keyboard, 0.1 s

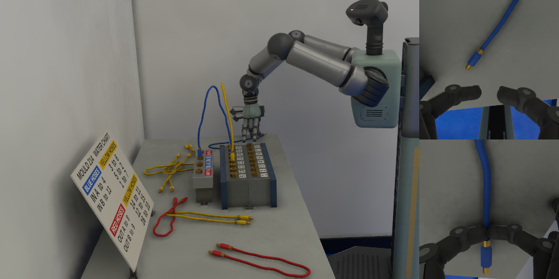R 176 718 2298, 6 99 9, -32 -6 94, 0, tips 0 -11 130, 23 80 144, 0 6 131, -23 84 143. L 162 639 2068, 8 99 -8, 31 5 95, 17, tips 0 18 129, 23 -101 131, 0 -16 131, -23 -103 129. Base. Camera 726, -2 30 95, 100 5 0

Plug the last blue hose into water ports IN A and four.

R> z4 thumb 0 -7 2 index 0 9 -6 middle 0 10 3 ring 0 7 -5
